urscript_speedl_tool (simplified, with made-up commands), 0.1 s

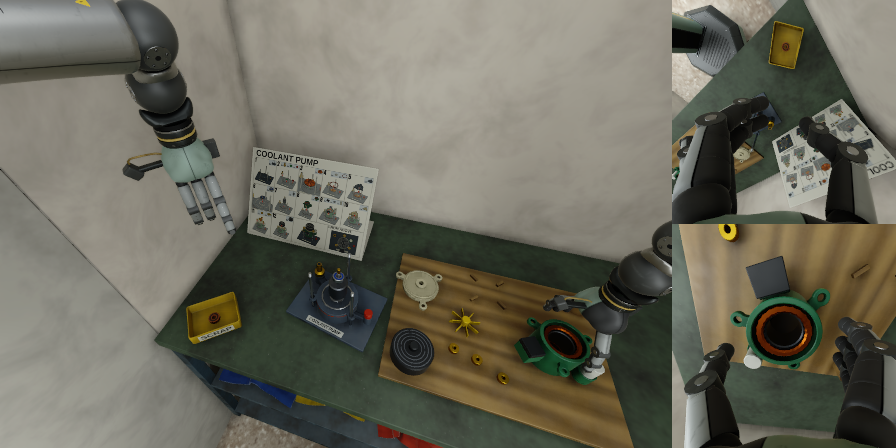R 535 654 298, 0 100 -1, 5 1 100, 120, tips 0 -70 145, 23 68 146, 0 68 147, -23 68 147. L -260 398 447, 0 100 0, -51 0 86, 35, tips 0 27 145, 23 -26 146, 0 -26 146, -23 -103 129. Base. Head -1 45. Camera 1623, 0 71 70, 100 0 0

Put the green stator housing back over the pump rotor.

right: speedl(in_tool([0.005, -0.009, 0.056, 0.00, -0.04, 0.00]), a=5)
right: rq_move(12)
right: set_thumb([0.000, 0.000, 0.000])
right: set_index([0.000, 0.000, 0.000])
right: set_middle([0.000, 0.000, 0.000])
right: set_ring([0.000, 0.000, 0.000])
left: speedl(in_tool([0.000, 0.000, 0.000, 0.00, 0.00, 0.00]), a=5)
left: rq_move(184)
left: set_thumb([0.000, 0.000, 0.000])
left: set_index([0.000, 0.000, 0.000])
left: set_middle([0.000, 0.000, 0.000])
left: set_ring([0.000, 0.000, 0.000])
set_base([0.000, 0.000, 0.00])
set_head([0.00, 0.00])
